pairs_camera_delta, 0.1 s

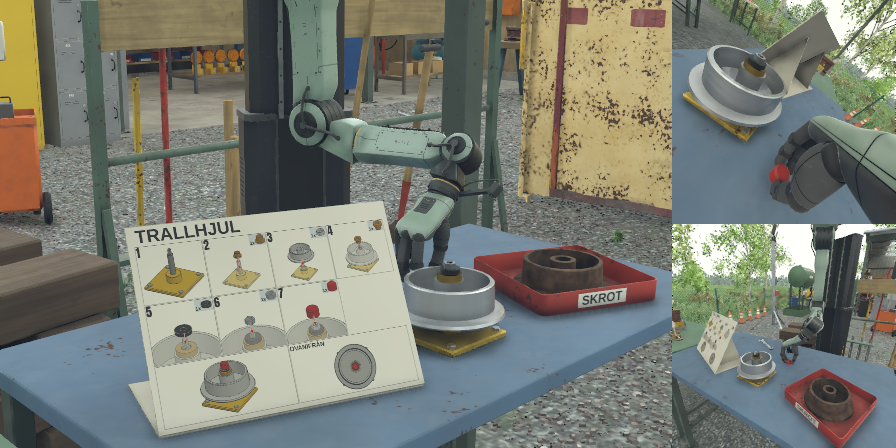R 174 106 1834, 0 97 25, -74 17 -65, 20, tips 20 37 148, 31 78 150, 8 76 149, -13 49 74. Base. Camera 614, 0 -97 -25

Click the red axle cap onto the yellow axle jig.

position x=+1 y=-35 z=-11 rotation rx=+0.0 ry=-1.7 rz=-0.5 grip=-15 thumb thumb_x=+4 thumb_y=+32 thumb_z=-12 index index_x=-2 index_y=-17 index_z=-6 middle middle_x=+0 middle_y=-16 middle_z=-7 ring ring_x=+0 ring_y=+1 ring_z=-3 | base forward=+0 left=+0 turn_left=+0.0
